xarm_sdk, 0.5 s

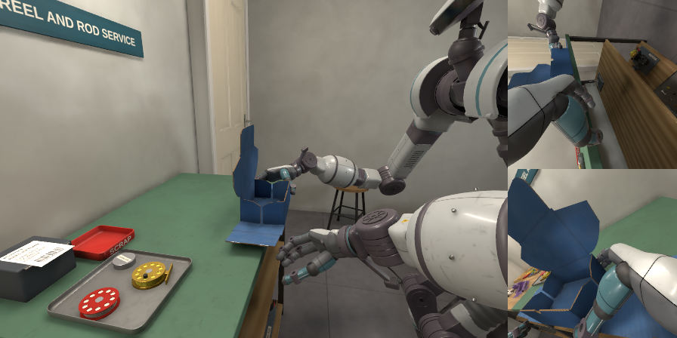R 674 -82 859, 2 92 -39, 100 -2 0, 119, tips 22 -24 145, 30 140 147, 6 141 148. L 568 306 804, 79 19 -59, -21 98 3, 55, tips 21 -20 153, 30 -96 155, 6 -96 154. Base. Camera 518 856 1211, 23 -94 -27, -97 -23 -1
right.set_servo_cartesian([674.2, -81.9, 859.4, -179.9, -66.9, 88.9])
right.set_gripper_position(850)
right.move_thumb(22.1, -23.7, 145.4)
right.move_index(30.5, 140.0, 146.8)
right.move_middle(5.6, 141.0, 147.8)
left.set_servo_cartesian([567.9, 305.9, 804.5, 176.6, 54.0, -170.6])
left.set_gripper_position(395)
left.move_thumb(21.4, -20.0, 153.0)
left.move_index(29.9, -95.8, 154.5)
left.move_middle(5.8, -95.8, 154.3)
base.move(0.0, 0.0, 0.0)

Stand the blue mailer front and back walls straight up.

right.set_servo_cartesian([674.3, -82.0, 859.3, -180.1, -66.9, 89.2])
right.move_thumb(20.8, -23.9, 145.5)
right.move_index(29.7, 139.3, 147.6)
right.move_middle(5.7, 141.7, 147.6)
left.set_servo_cartesian([588.6, 306.4, 843.9, 180.0, 58.9, -167.3])
left.move_thumb(21.4, -19.7, 153.3)
left.move_index(29.9, -95.9, 154.5)
left.move_middle(5.7, -96.0, 154.4)
base.move(0.0, -0.1, 0.0)
